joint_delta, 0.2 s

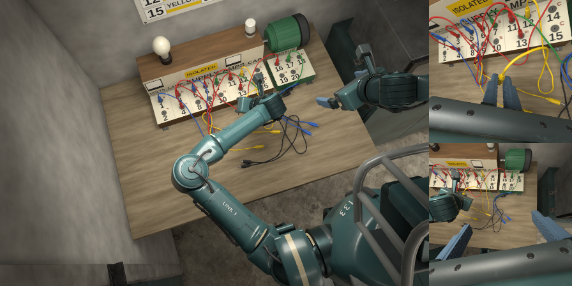R joints 149 26 -104 109 -67 76 64, 400 -41 1260, 53 8 -84, 26 -96 7, 110. L joints 104 34 -107 104 -114 84 52, 539 170 1013, 48 25 -84, -27 -87 -41, 11. Torso joints 412. Base. Camera 80 329 2051, 34 -3 -94, -30 -95 -8

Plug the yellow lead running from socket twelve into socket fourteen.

R500499501498501501499500 L467469526490397430674489 T499 B500500500
